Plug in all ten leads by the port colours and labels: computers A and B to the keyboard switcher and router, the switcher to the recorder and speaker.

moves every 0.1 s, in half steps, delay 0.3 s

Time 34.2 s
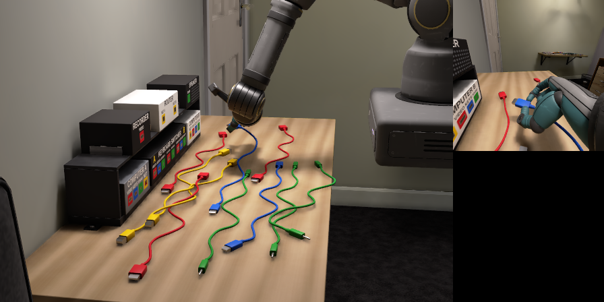C516 R505588611456570557568484571006t515526590i515551592m505538553e548493570

R487500530489456505500
R478504530489458505500t501506498i501494497
R461512531488464503500t501507498i501493497
R446518527490472502500t501508497i501492496
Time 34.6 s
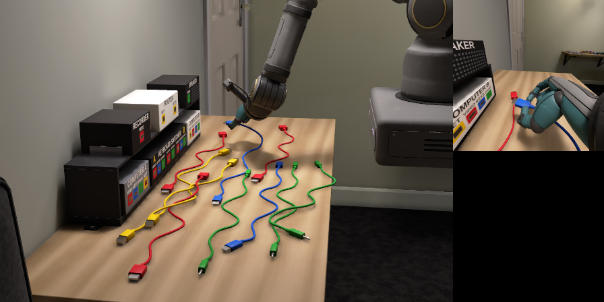C516 R504587616441570540546488588006t515526590i515551592m505538553e554488574

R442520522t501509496
R449518514498492501500t501510496i502490495
R464514508500498500500i502490495
R477510504t501508496i501492495
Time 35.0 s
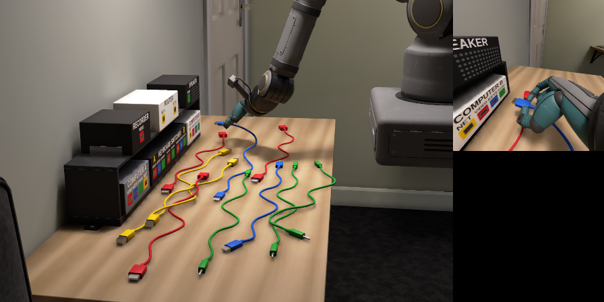C516 R497589621432571517521496598005t515526590i516550592m505538553e558489577

R487504501t500505498i499495497
Rt500504498
Ri500496498
hold
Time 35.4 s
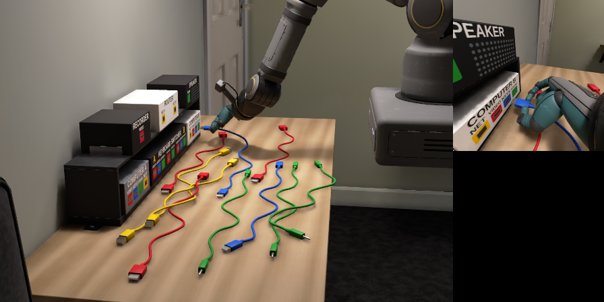C516 R490592623431571515518497598005t515527590i517550592m505538553e555493577

hold
R498500501
R494500501
R491500500499500498500
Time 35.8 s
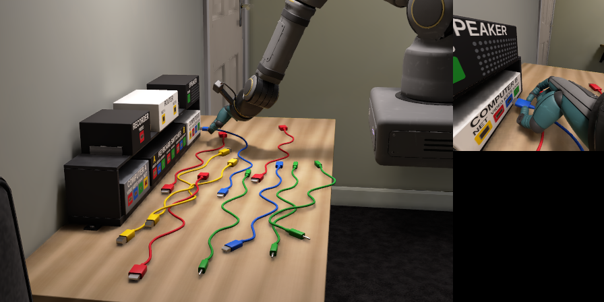C516 R489592623431571515518497598006t515526590i515550592m505538553e555494577

R491500500
R494500501
R494500501
hold
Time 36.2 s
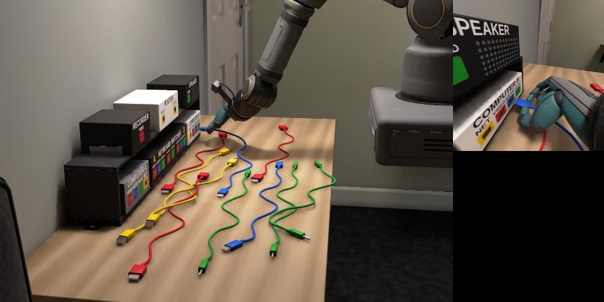C516 R488592623432571515518497598006t515526590i515550592m505538553e554494577

R494500501
hold
R494498501
Ri501495498
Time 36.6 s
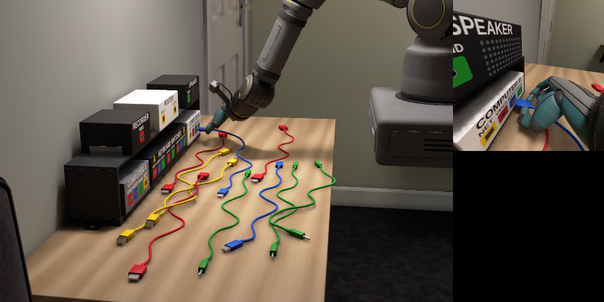C516 R487593623432572515518497598006t515526590i515550592m505538553e554494577

Rt501506498i501494497
Rt501507498i501493496
Ri501492496
Rt501509496i501491495
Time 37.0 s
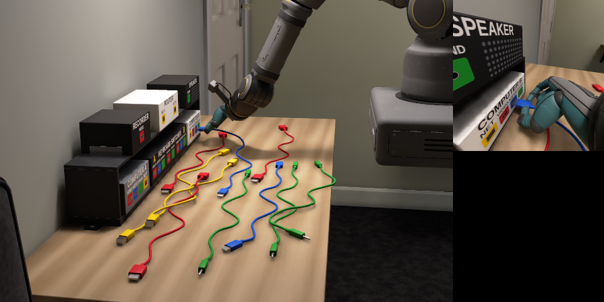C516 R486592623432572515518497598006t515526590i515550592m505538553e554495576

Rt502510496i502490495
hold
Rt501512495i502489494
Rt502518491i503484490m500500501
